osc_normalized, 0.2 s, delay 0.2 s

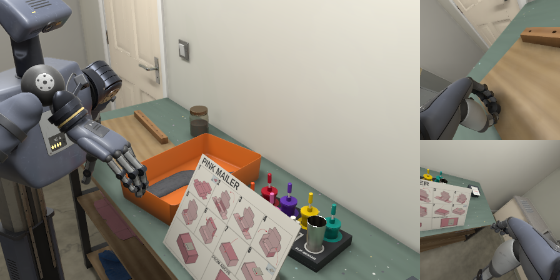R 459 -200 1321, 0 0 -100, 97 26 0, 96, tips 15 -12 123, 21 106 124, 4 106 125, -13 107 122, -28 104 102. L -371 655 915, 0 0 -100, 63 -77 0, 18, tips 15 -30 124, 25 -64 126, 6 -63 125, -10 -40 63, -21 -39 57. Base. Camera 982 -782 1783, -42 79 -44, 89 46 -2

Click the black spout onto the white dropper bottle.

[0.000, 0.000, 0.000, 0.000, 0.000, 0.000, -1.00, 0.000, 0.000, 0.000, 0.000, 0.000, 0.000, 0.000, 0.000, 0.000, 0.000, 0.000, 0.000, 0.000, 0.000, 0.000, 0.004, 0.005, 0.088, 0.000, 0.000, -0.014, 0.92, 0.000, 0.000, 0.000, 0.000, 0.000, 0.000, 0.000, 0.000, 0.000, 0.001, 0.001, -0.015, -0.004, 0.000, -0.008, 0.000, 0.000, 0.000]
